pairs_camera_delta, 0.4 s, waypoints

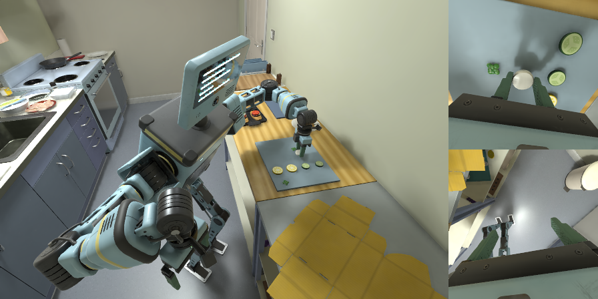R -83 283 564, 6 78 62, -52 56 -65, 110. L 403 13 1192, 5 78 62, 9 61 -78, 42. Base. Camera 823, -6 -78 -62

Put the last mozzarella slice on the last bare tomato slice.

R: position x=+0 y=+0 z=+0 | L: position x=-61 y=-112 z=+104 rotation rx=+0.0 ry=-0.1 rz=+0.0 grip=-1 | base forward=+0 left=+0 turn_left=+0.0
